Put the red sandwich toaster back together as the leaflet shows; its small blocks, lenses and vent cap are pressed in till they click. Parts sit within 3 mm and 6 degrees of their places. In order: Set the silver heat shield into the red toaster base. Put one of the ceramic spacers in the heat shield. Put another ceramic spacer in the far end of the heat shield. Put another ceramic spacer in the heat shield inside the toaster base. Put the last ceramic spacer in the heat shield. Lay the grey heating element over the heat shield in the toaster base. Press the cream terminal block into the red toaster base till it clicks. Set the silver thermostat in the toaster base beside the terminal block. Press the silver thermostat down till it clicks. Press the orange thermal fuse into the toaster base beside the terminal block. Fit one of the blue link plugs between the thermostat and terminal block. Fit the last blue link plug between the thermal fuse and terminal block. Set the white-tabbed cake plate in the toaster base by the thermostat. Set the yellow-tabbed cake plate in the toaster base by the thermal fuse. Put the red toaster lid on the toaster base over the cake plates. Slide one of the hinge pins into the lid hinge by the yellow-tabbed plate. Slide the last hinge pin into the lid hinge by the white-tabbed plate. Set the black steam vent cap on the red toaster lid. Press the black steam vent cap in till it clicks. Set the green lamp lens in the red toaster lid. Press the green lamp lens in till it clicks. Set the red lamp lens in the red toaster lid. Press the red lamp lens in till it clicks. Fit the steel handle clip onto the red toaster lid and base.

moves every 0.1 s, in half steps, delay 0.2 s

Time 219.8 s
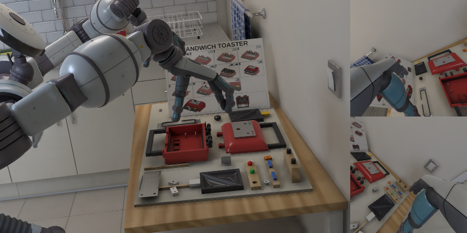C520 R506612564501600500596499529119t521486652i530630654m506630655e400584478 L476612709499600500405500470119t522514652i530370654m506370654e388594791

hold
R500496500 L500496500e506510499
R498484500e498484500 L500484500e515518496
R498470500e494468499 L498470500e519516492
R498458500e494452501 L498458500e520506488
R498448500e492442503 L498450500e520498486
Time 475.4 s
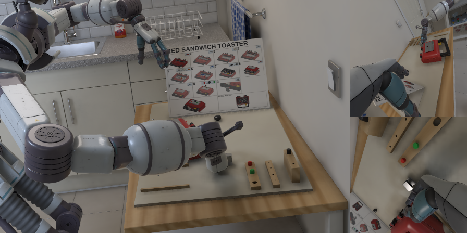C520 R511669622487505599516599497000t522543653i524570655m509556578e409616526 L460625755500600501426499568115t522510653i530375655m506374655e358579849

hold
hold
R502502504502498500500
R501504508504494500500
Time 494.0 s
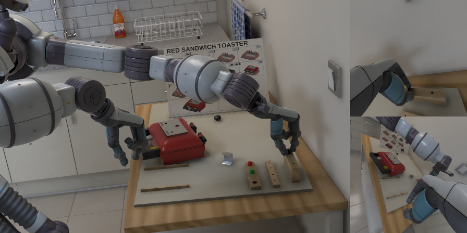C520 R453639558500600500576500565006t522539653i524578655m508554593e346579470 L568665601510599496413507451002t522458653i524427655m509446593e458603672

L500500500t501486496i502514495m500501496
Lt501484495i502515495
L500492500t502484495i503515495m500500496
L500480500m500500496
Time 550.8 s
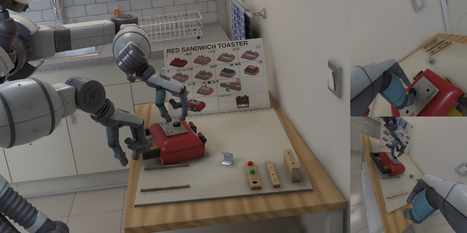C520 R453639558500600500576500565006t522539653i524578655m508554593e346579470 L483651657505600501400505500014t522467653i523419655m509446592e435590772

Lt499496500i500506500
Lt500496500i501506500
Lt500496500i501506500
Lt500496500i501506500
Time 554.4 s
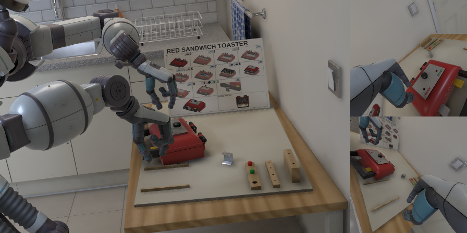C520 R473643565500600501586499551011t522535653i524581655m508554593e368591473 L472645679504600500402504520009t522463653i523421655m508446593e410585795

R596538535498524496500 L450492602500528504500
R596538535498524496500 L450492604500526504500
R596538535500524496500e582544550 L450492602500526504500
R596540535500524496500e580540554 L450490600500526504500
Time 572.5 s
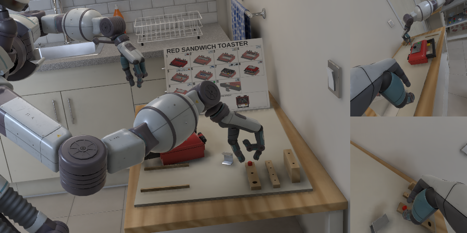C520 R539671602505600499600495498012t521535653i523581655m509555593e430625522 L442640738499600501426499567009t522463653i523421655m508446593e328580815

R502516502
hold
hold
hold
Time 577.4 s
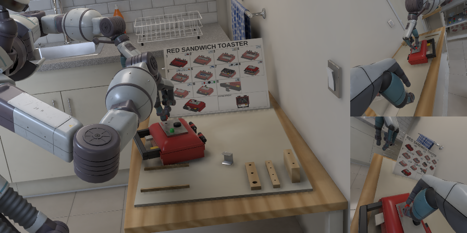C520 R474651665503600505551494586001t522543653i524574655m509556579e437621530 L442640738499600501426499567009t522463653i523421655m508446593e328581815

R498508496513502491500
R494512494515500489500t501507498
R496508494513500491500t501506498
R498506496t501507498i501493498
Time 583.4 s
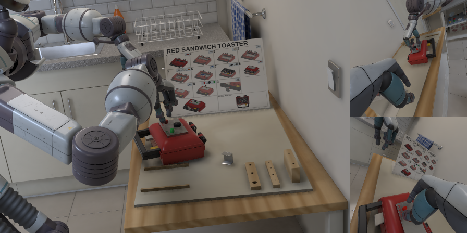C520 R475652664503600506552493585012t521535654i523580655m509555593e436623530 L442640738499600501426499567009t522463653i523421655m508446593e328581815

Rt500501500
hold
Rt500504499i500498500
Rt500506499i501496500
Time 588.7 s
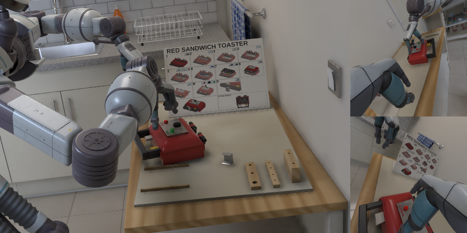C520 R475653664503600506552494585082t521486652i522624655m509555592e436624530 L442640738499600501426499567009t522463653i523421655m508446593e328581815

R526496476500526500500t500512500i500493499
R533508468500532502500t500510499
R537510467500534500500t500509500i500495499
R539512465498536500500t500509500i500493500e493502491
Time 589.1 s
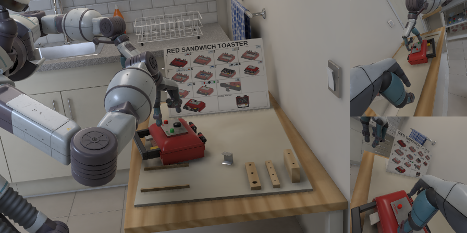C520 R479650660503600505563494578061t521502654i521613655m509555592e436623529 L442640738499600500426499567009t522463653i523421655m508446593e328581815

R539512463498536500500t500509495i500490496e494500494
R539512463498536500500t501510488i501489490e494504494
R539514463500536500500t502509485i502490485
R539512463500536500500t502506488i503491485
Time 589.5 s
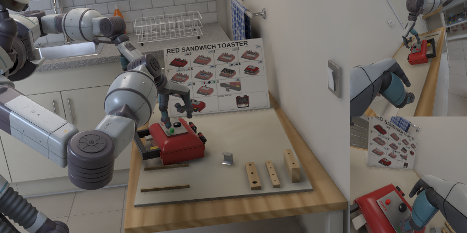C520 R487653652503600504581495558044t522514651i522603653m509555592e434624527 L442640738499600501426499567009t522463653i523421655m508446593e328580815

R539512463498536500500t501507490i502492490
R539510465498536500500t501508494i501497495
R539510467498536500500t500505497i500497499
R539512465498536500500i500497500e503504508
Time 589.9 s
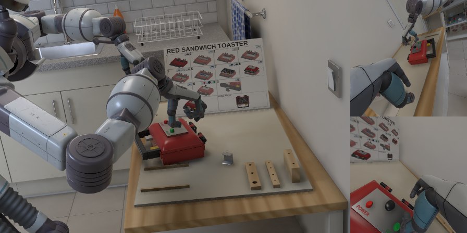C520 R496655644504600503594496535028t524524635i525590636m509555592e433626527 L442640738499600501426499567009t522463653i523421655m508446593e328581815

R539512465498536500500e505502508
R539512463498536500500t500501500e505504510
R539512465498538500500t500502499i500498499e507506515
R539512465498536500500t500506498i501494498m500500497e507506517
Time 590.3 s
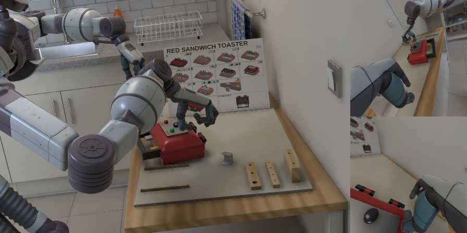C520 R504658636503600501600496508023t524527633i525587635m509555592e433627528 L442640738499600501426499567009t522463653i523421655m508446593e328580815

R539514465498536500500t500500499i500499500m500500501e507506517
R539514463498536500500t500499501i500502501e509506517
R539512465498536500500e511506519
R537512467498536500500e510506523
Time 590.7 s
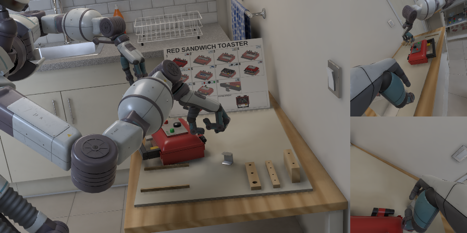C520 R512661628503600500598497481018t524531632i526584634m509555592e434628531 L442640738499600501426499567009t522463653i523421655m508446593e328580815

R535512469498536500500e510504523
R530518472498534500500
R526522478498528500500
R519530483498516500500
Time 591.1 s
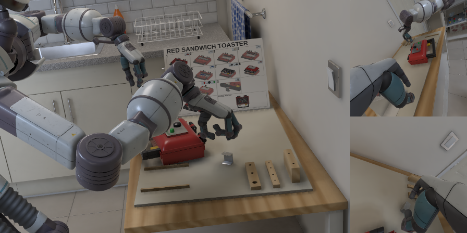C520 R520664620502600498589497455021t524529634i525587635m509555593e436630536 L442640738499600501426499567009t522463653i523421655m508446593e328580815

R513534489
R506524494
hold
hold
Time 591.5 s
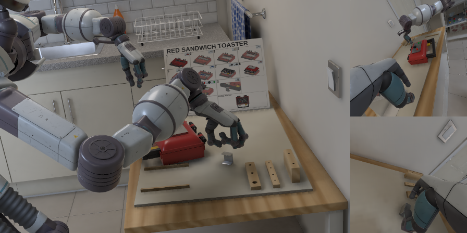C520 R524670617502600497584497446021t524529634i525587635m509555593e436632539 L442640738499600501426499567009t522463653i523421655m508446593e328580815

hold
hold
hold
R500510500
R500518500502502500500
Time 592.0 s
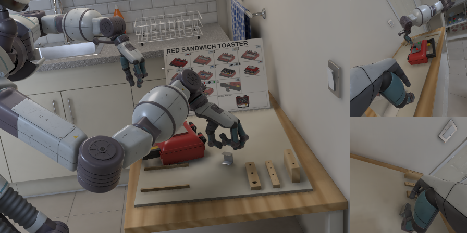C520 R524670617502600497584497447021t524529634i525587635m509555593e436633538 L442640738499600501426499567009t522463653i523421655m508446593e328580815

R500522502502502498500
R500518502
R500512500
R500504500
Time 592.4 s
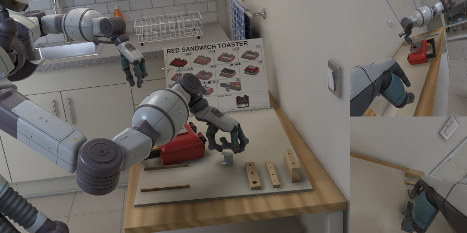C520 R524674617503600498584497446021t524529634i525587635m509555593e435635539 L442640738499600501426499567009t522463653i523421655m508446593e328580815

Re502494496
hold
hold
Rt500502500i500498500
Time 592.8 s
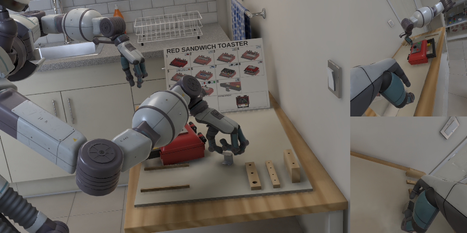C520 R524675617503600498584496446021t524529634i525587635m509555593e435635538 L442640738499600501426499567009t522463653i523421655m508446593e328580815

Rt500505500i500495500
hold
Rt500504500i501495500
Ri501495500
Ri501495500
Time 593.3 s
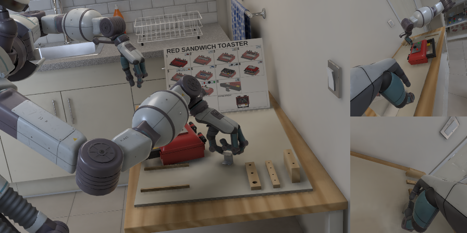C520 R524675617503600498584496446015t524533634i526583635m509555593e435635538 L442640738499600501426499567009t522463653i523421655m508446593e328581815

Rt500499499i500498499m500500499
Rt500501498i500498498m500500497
Rt500504498i500496498m500500496
Rm500500496
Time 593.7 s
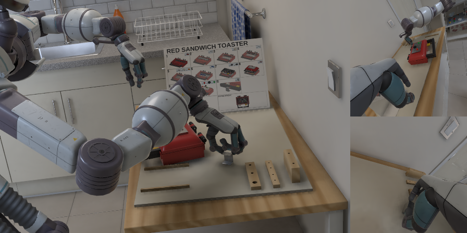C520 R524675617503600498584496446013t524533634i526580636m509555593e435634538 L442640738499600501426499567009t522463653i523421655m508446593e328581815

Rm500500497
Ri501495499m500500497
Rt500504499i501494498m500500497
Rt500505499i501493498
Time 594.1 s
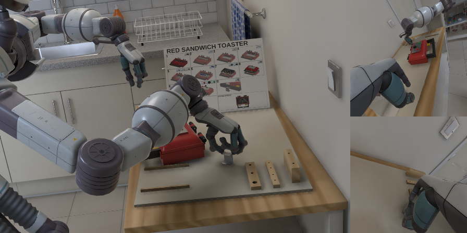C520 R524675617503600498584496446012t524534633i526580635m509555588e435635538 L442640738499600501426499567009t522463653i523421655m508446593e328581815

hold
Rt500506497i501493497m500500498
R500500500
R500498500t501508497i502492496m500500497
R500496500
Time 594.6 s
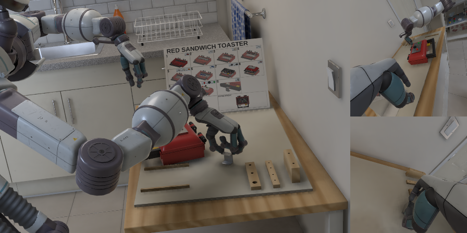C520 R524675617503600498584496446012t524534634i526580636m509555585e435634538 L442640738499600501426499567009t522463653i523421655m508446593e328581815

R500494500i502490496m500500498
R500490500t500509497m500501498
R500486500t500511496i501489495m500501498
R500484500
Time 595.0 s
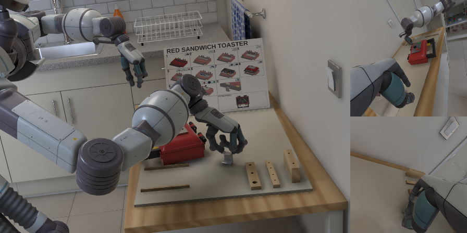C520 R524674617503600498584496446012t525534634i527580636m509555582e435634538 L442640738499600501426499567009t522463653i523421655m508446593e328581815

R500484500
R502484500i502488495m500500498
R502490500
hold
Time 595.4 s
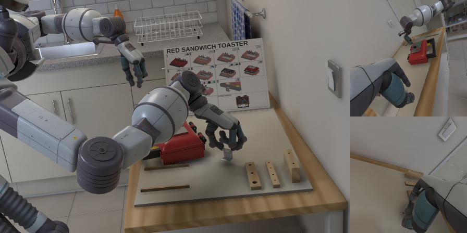C520 R524671617503600498584496446013t525534634i526579636m509556580e436633538 L442640738499600501426499567009t522463653i523421655m508446593e328581815

hold
R494474500
R488450497500498500500e507478490
R476442496500490500500e500472476
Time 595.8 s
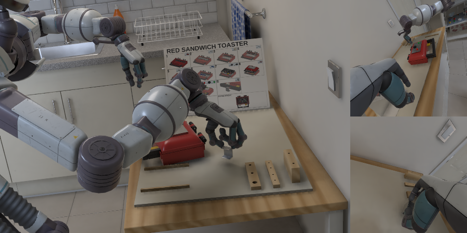C520 R524669617503600498584496446013t525534634i526579636m509556578e436633538 L442640738499600501426499567009t522463653i523421655m508446593e328581815

R466454495500480500500
R460468495500470502500
R458482495500464502500
R456488497500462500500
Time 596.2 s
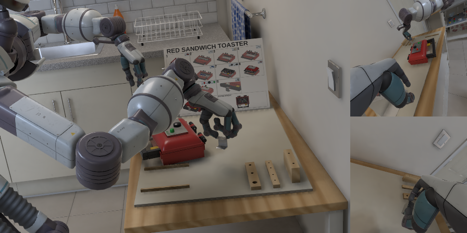C520 R519659617504600498588496452013t525534634i526579636m509556578e436628534 L442640738499600500426499567009t522463653i523421655m508446593e328580815

R452492496502462500500
R448494494502462502500e462486443
R448496494500462502500e462484443
R448496494500462500500e462486447
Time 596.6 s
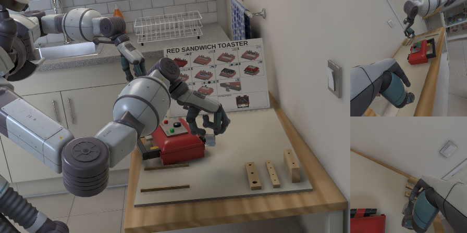C520 R510656616504600499597496478013t525534634i526579636m509556578e429627523 L442640738499600500426499567009t522463653i523421655m508446593e328580815

R448498496502462502500e460488449
R450496496502462502500e459486453
R452496496502462502500e461484455
R452498498502462502500e463484459
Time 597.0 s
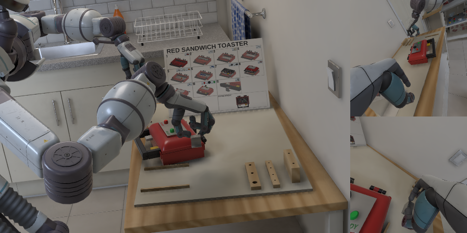C520 R498655615504600500600496506013t525534634i526579636m509556578e421624511 L442640738499600500426499567009t522463653i523421655m508446593e328581815

R452498500502462500500e463484461
R452496500502462500500
R450498500500464502500
R448498504500464502500
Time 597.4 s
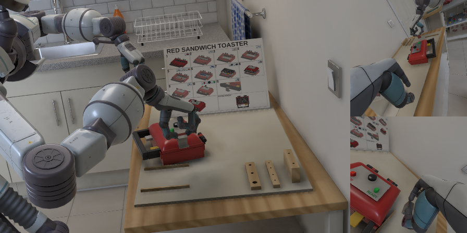C520 R488654615504600501594496534013t525534634i526579636m509556578e413620503 L442640738499600500426499567009t522463653i523421655m508446593e328581815

R443498508502462502500
R443498506502462502500
R445498508502462502500
R449500512502462502500
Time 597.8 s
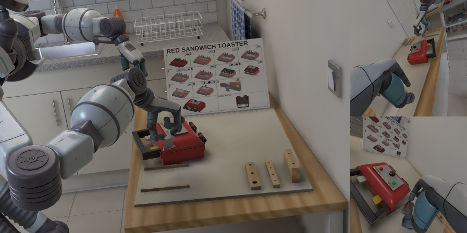C520 R476653616503600501581497558013t525534634i526579636m509556578e407617496 L442640738499600500426499567009t522463653i523421655m508446593e328581815

R451502514500462500500
R455502517500462500500e496486494
R456500521500462502500
R460500523500462502500
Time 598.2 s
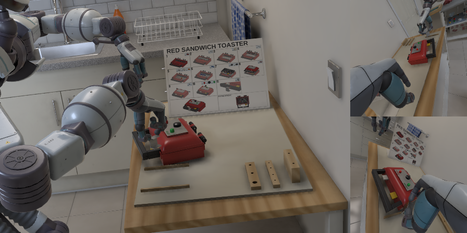C520 R465653618503600502562496578013t525534634i526579636m509556578e403615493 L442640738499600500426499567009t522463653i523421655m508446593e328581815

R462502527500462502500
R464504529502462502500
R465504533502462502500
R469504536500462502500
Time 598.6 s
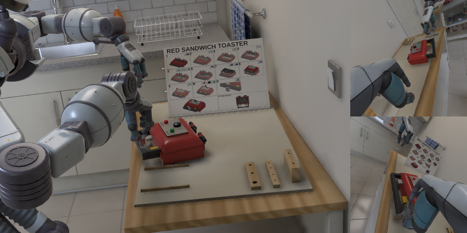C520 R456653623502600503538497593013t525534634i526579636m509556578e405614494 L442640738499600501426499567009t522463653i523421655m508446593e328581815

R471504540500462500500
R475506542500462500500
R477508542500462502500
R481510539500464502500
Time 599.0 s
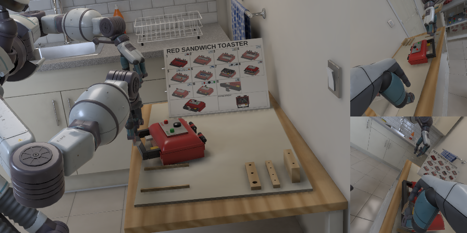C520 R449654631501600504510496599013t525534634i526579636m509556578e411617499 L442640738499600501426499567009t522463653i523421655m508446593e328581815

R485516535500464500500
R485528533500470500500e531516536
R485540533500478500500
R492544523
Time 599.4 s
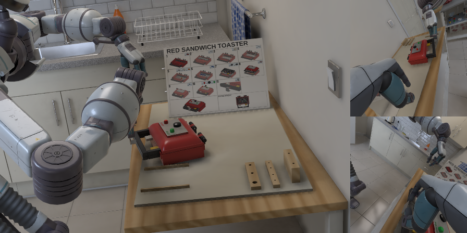C520 R444656640500600504482496598013t525534634i526579636m509556578e419621508 L442640738499600501426499567009t522463653i523421655m508446593e328581815

R497544514
R502526504500500500500
R500508500
hold
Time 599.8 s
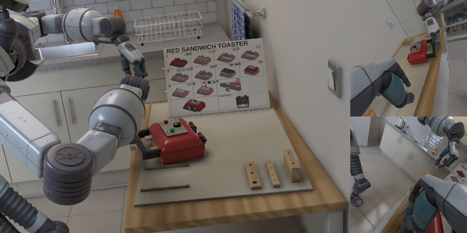C520 R443666645500600504472497596013t525534634i526579636m509556578e422626513 L442640738499600501426499567009t522463653i523421655m508446593e328581815

hold
hold
R504500502502500502500
R508502505502500504500
R508502505
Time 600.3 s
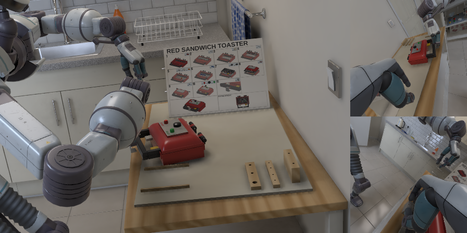C520 R443667645499600504472496596013t525534634i526579636m509556578e422626513 L442640738499600501426499567009t522463653i523421655m508446593e328581815

Rt499510496i502488493
hold
hold
hold
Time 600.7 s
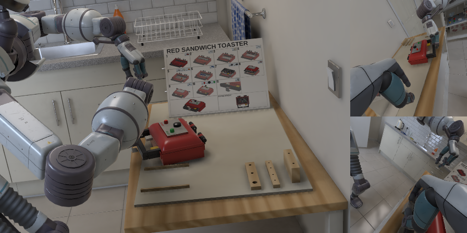C520 R444667646498600504472495596013t524534634i526579636m509556578e422627514 L442640738499600501426499567009t522463653i523421655m508446593e328581815

hold
R502500498500502500500
hold
R504500500
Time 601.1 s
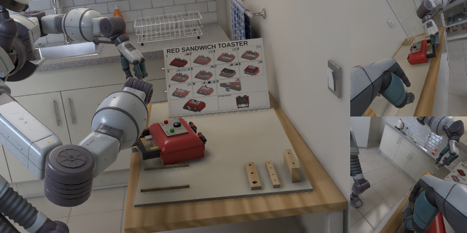C520 R444667645498600504472495596013t524534634i526579636m509556578e422627514 L442640738499600501426499567009t522463653i523421655m508446593e328581815

R508500503
R508500503
R508500503
R508500501
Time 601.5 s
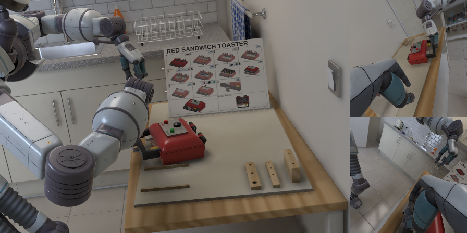C520 R445667646498600504473495596013t524534634i526579636m509556578e422627514 L442640738499600501426499567009t522463653i523421655m508446593e328581815

R508500501
R508500503
R508500503
R508500501
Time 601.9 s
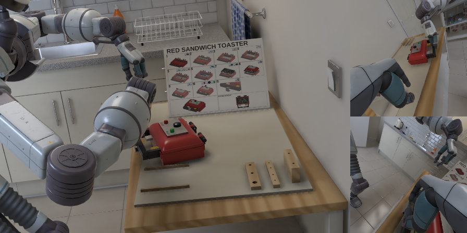C520 R447667646498600504473495596013t524534634i526579636m509556578e423627515 L442640738499600501426499567009t522463653i523421655m508446593e328581815

R506500500
hold
hold
hold
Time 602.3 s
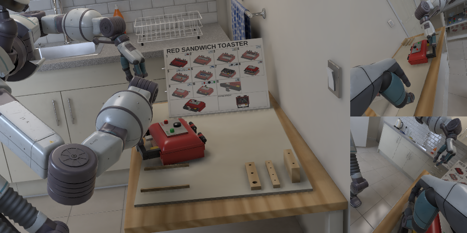C520 R448667646498600504473495596013t524534634i526579636m509556578e424627516 L442640738499600501426499567009t522463653i523421655m508446593e328581815

hold
R502500500
hold
R502500502
R502500502
R504500500
hold
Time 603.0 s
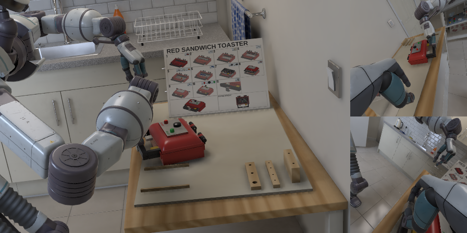C520 R448667646498600504473495596013t524534634i526579636m509556578e424627516 L442640738499600501426499567009t522463653i523421655m508446593e328581815

R504500500
hold
R500500500
hold
hold
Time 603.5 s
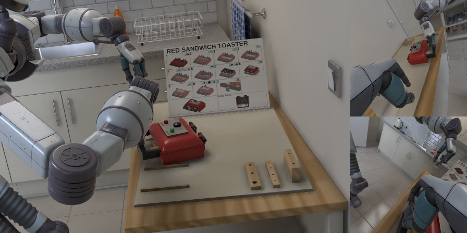C520 R449667647498600504473495596013t524534634i526579636m509556578e424627516 L442640738499600501426499567009t522463653i523421655m508446593e328581815

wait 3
Rt500510496i502489494
Rt500505499i501494498
Rt500499500i500499500
R502498500i500501500
Rt500499500
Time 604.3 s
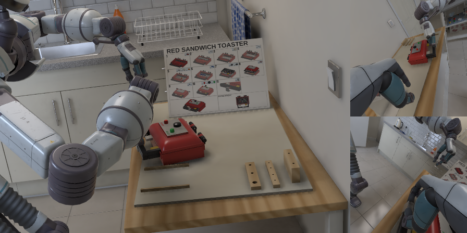C520 R449667646498600504473495596013t524534634i526579636m509556578e424627516 L442640738499600501426499567009t522463653i523421655m508446593e328581815

R500500500t500499500i500502500
Rt500498500i500503500m500500501
Rt500495500i499507500m500499506
Rt500496499m500498509
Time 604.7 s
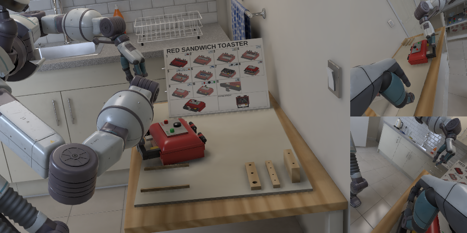C520 R449667646498600504473495596015t524532634i526581636m509556578e424627516 L442640738499600501426499567009t522463653i523421655m508446593e328581815

Rt500498499m500498509
Rm499500507
Rm499501505
Rm500501504
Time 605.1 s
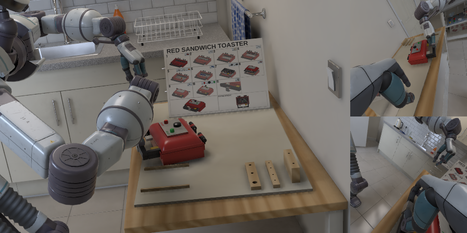C520 R449667646498600504473495596021t524528633i525587636m509553588e424627516 L442640738499600501426499567009t522463653i523421655m508446593e328581815

hold
hold
hold
R498480498t500499500i500502499
R494462496t500496500i499504499
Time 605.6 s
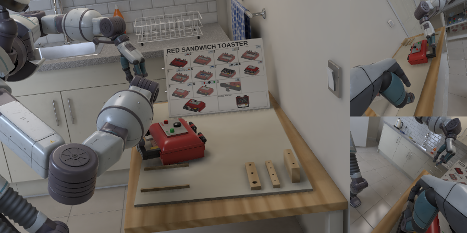C520 R449667646498600504473495596022t524528633i525587636m509555593e424627516 L442640738499600501426499567009t522463653i523421655m508446593e328581815

R493454491
R493458483500502500500i500503500
R499464462500512500500
R502474442500522500500
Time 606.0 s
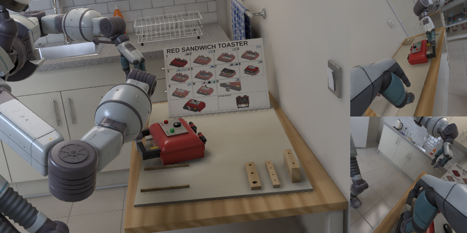C520 R448659645498600504473495596027t524525633i525591635m509555593e424624515 L442640738499600500426499567009t522463653i523421655m508446593e328581815

R504480420498530500500e438466425
R507482406498536500500e422458418
R508482400498538502500e410456417
R508482400498538502500e408452423
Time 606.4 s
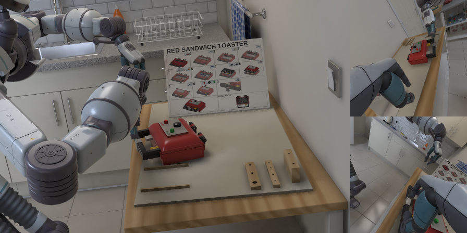C520 R448653631499600504491496600028t524525633i525592635m509555593e416618504 L442640738499600500426499567009t522463653i523421655m508446593e328581815

R507482402498536500500
R507482402498536500500
R507480402498536500500
R508482400498538502500
